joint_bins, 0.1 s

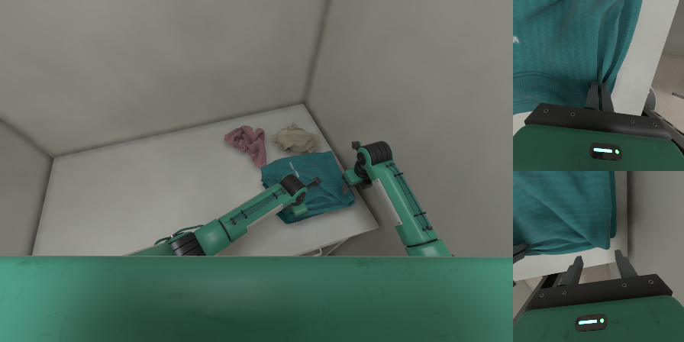R joints 10 28 -14 99 25 -100 -2, 511 -359 995, 2 -8 -100, 30 -95 8, 62. L joints 23 -7 -57 67 20 -71 -19, 473 -167 894, 8 -25 -97, -95 -30 0, 4. Torso joints 940. Base. Head 0 57. Camera 124 -2 1718, 54 0 -84, 0 -100 0

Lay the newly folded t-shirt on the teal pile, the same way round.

128 128 128 128 128 128 128 143 128 128 128 130 128 127 129 10 128 128 128 128 128 128
